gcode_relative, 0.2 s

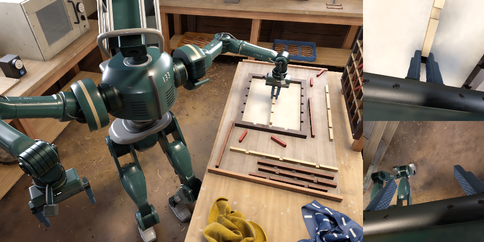R 370 -388 1070, 0 0 -100, 0 -100 0, 110. L 144 655 855, 1 -2 -100, -77 -64 0, 11. Base. Camera 871 -310 1715, -65 37 -67, 53 85 -5

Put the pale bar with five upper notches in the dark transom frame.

T2 G91 G1 X0.0 Y-0.1 Z-3.5 A0.0 B0.0 C0.0 S0.5
